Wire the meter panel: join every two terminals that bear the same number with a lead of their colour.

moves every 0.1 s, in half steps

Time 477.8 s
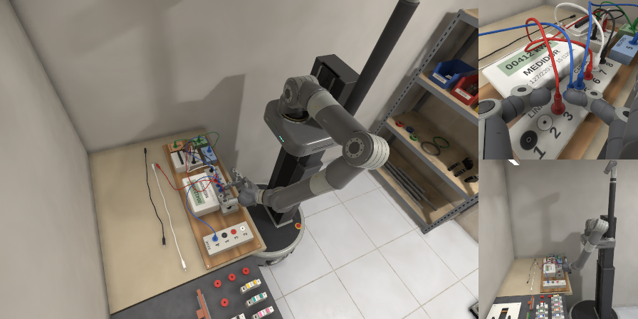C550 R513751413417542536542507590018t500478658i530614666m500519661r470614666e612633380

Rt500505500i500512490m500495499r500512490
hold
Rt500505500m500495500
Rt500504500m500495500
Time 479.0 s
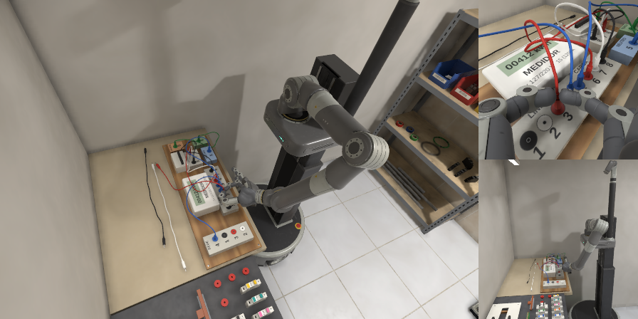C550 R513751413417542536542507590003t500485657i530617663m500511660r470617663e612633380

Ri500492506r500492506
Ri500492505r500492505
Rt500508496i500492505m500487492r500492505
R500506500i500492505r500492505
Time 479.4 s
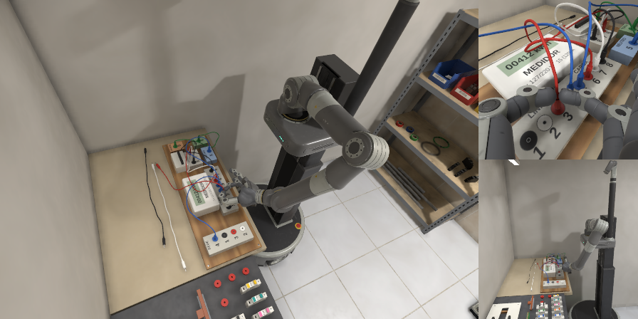C550 R513751413416542536542507590002t500485658i530606671m500511661r470606671e612633380

R500512500i500492505r500492505
R502516498i500492504m500487492r500493504
R502520498
R502520498
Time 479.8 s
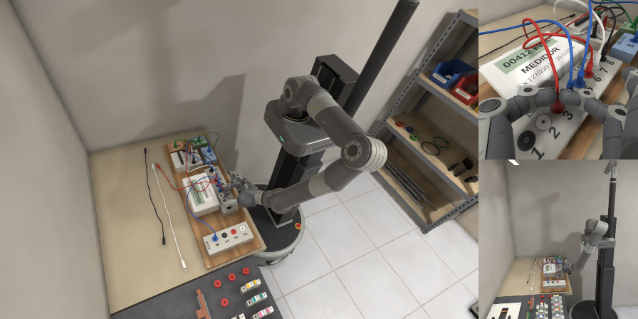C550 R512753413416541536543507590001t500486657i530597675m500510660r470598675e612635379

R502520498i500497501r500498501
R502522498
hold
hold
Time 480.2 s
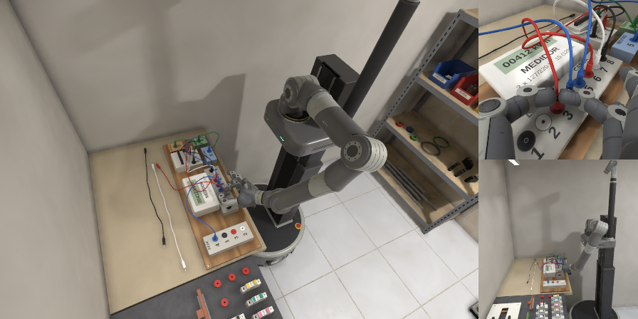C550 R512753413416541536543508590001t500486657i530595676m500510659r470597676e612636379

R502506498t500506497i500503499m500490494r500502499
R502494500t500500499i500514493m500499498r500513492
R500492502t500492501i500517491m500509500r500517490
R500492502500500500500t500489502i500520487m500512500r500521485
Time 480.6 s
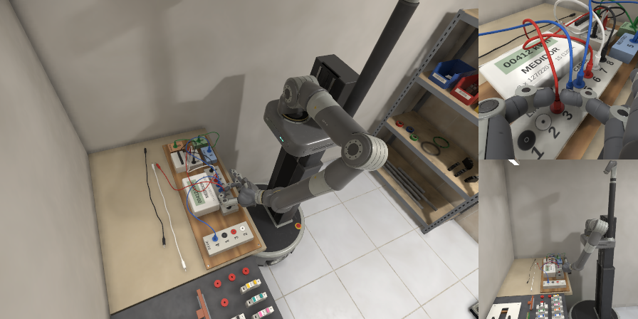C550 R513752414417542536542507590009t500482657i530609669m500514659r470611668e612634380

R504476499t500490501i500516489m500512501r500515489
R508458491t500495500i500513490m500506501r500511491
R507440481
R504428472501496496500r500502498
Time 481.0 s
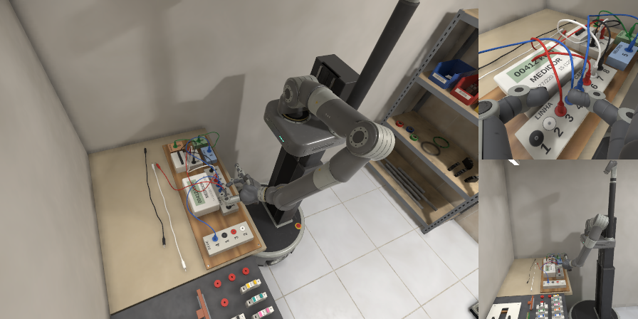C550 R514742410417543535542507591024t500475657i530624658m500523660r470624657e612624382

R498430463505482479500
R488440460508468463500e488384547
R481450456511458457500e486394552
R479458454513450456500
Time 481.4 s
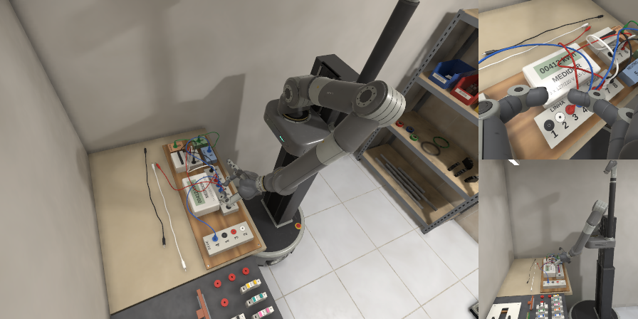C550 R511729400425563518516491598025t500475658i530624658m500523660r470625657e608600392

R474468449513446458500
R468474448514446462500
R468480446518444466500
R465484442519442471500
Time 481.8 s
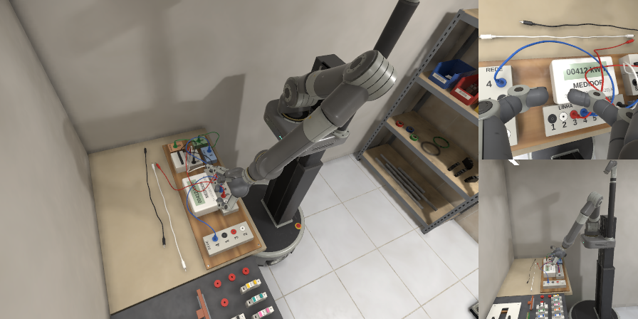C550 R506725390441580500475481595025t500475658i530624658m500523660r470625657e597585400

R461488441520440475500
R459492439522440479500
R460498437523442483500
R462502435523442485500
